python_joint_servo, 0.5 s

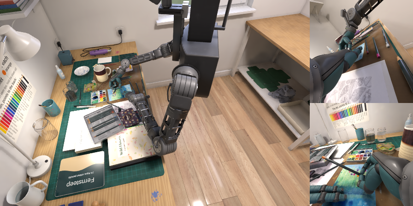R joints 34 32 -48 80 87 -44 6, 570 -63 764, -27 66 -71, 93 37 -1, 0, tips 18 36 106, 19 53 107, 6 45 62, -10 44 56. L joints 8 29 -48 114 14 -46 14, 425 -4 726, 19 -18 -97, -70 66 -26, 21, tips 55 -104 75, 24 -134 108, 4 -147 109, -15 -136 107. Torso joints 369. Base. Camera 23 804 1678, 18 -64 -75, -98 -22 -5
right.servo_j([0.599, 0.563, -0.832, 1.392, 1.522, -0.763, 0.105])
right.gripper.move(0.000)
right.move_thumb(0.018, 0.036, 0.106)
right.move_index(0.019, 0.053, 0.107)
right.move_middle(0.006, 0.045, 0.062)
right.move_ring(-0.010, 0.044, 0.056)
left.servo_j([0.136, 0.502, -0.838, 1.996, 0.251, -0.799, 0.237])
left.gripper.move(0.021)
left.move_thumb(0.055, -0.104, 0.075)
left.move_index(0.024, -0.134, 0.108)
left.move_middle(0.004, -0.147, 0.109)
left.move_ring(-0.015, -0.136, 0.107)
torso.move(0.369)
base.move(0.000, 0.000, 0.000)

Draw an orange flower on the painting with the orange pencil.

right.servo_j([0.595, 0.561, -0.835, 1.401, 1.513, -0.759, 0.116])
right.move_thumb(0.019, 0.050, 0.099)
right.move_index(0.023, 0.037, 0.092)
right.move_middle(0.006, 0.045, 0.063)
left.servo_j([0.146, 0.498, -0.848, 1.981, 0.265, -0.848, 0.235])
left.gripper.move(0.006)
left.move_index(0.023, -0.123, 0.116)
left.move_middle(0.004, -0.144, 0.111)
left.move_ring(-0.015, -0.132, 0.110)
